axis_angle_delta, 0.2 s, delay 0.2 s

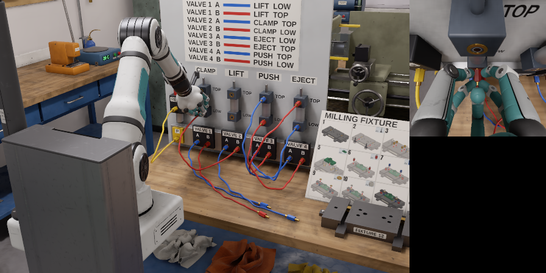R 789 197 193, 63 0 -78, -63 -59 -51, 20, tips 0 -24 146, 24 -9 146, 5 8 144, 12 -17 93, -11 -2 145. Base. Camera -719 -664 799, 81 45 -38, 47 -88 -3

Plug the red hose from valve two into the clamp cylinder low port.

position: -0.4 0.0 -0.2; rotation: 0.38 -0.92 -0.11 0.1; gripper: 0.5; thumb: 0.0 0.0 0.1; index: 0.0 -0.1 -0.1; middle: -0.6 -0.8 -0.6; ring: 0.0 0.0 0.1; little: 1.1 0.6 -0.8
